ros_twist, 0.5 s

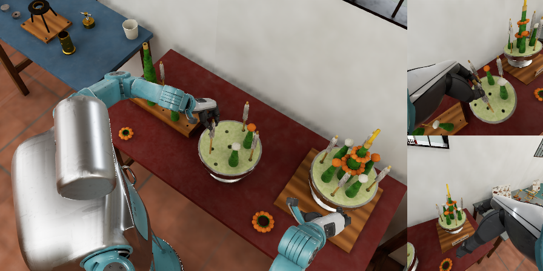R 573 -236 552, 17 55 -82, 96 -29 0, 96, tips 15 -12 123, 21 106 124, 4 106 125. L 446 213 377, 15 -30 -94, -90 -44 -1, 0, tips 19 -36 125, 21 -59 126, 5 -40 64. Camera 165 -466 1533, 18 48 -86, 94 -33 1

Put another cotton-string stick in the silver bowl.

right_twist: {linear: {x: 0.000, y: 0.000, z: 0.000}, angular: {x: 0.00, y: 0.00, z: 0.00}}
right_gripper: {position: 0.096}
right_thumb: {thumb_x: 0.000, thumb_y: 0.000, thumb_z: 0.000}
right_index: {index_x: 0.000, index_y: 0.000, index_z: 0.000}
right_middle: {middle_x: 0.000, middle_y: 0.000, middle_z: 0.000}
left_twist: {linear: {x: 0.005, y: -0.045, z: -0.012}, angular: {x: -0.01, y: 0.00, z: -0.02}}
left_gripper: {position: 0.000}
left_thumb: {thumb_x: 0.000, thumb_y: 0.000, thumb_z: 0.000}
left_index: {index_x: 0.000, index_y: 0.000, index_z: 0.000}
left_middle: {middle_x: 0.000, middle_y: 0.000, middle_z: 0.000}
